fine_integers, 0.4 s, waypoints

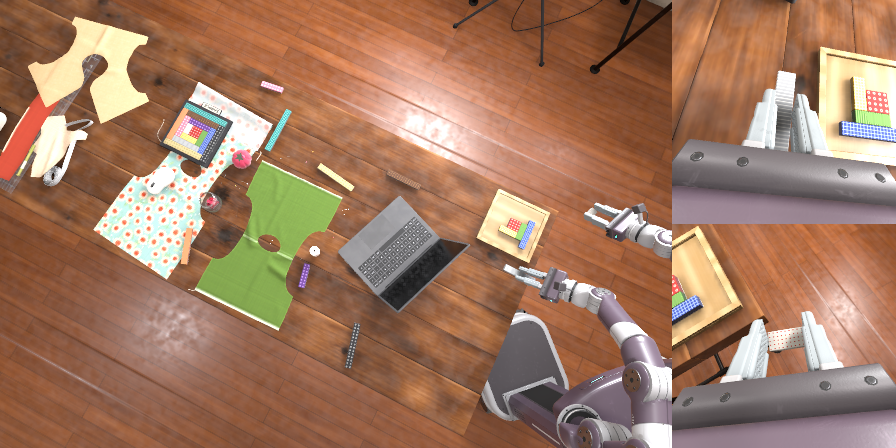R 614 -171 935, 66 27 -70, 38 -92 0, 38. L 499 133 936, 56 56 -61, 70 -71 0, 20. Base. Camera 661 708 2226, 14 -4 -99, -31 -95 -1
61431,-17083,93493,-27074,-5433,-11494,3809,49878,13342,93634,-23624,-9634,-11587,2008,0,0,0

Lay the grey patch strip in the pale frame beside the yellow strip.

66993,-10471,93350,-26473,-6774,-11257,2823,57971,11790,92281,-23634,-9627,-11592,8,-12,3,0
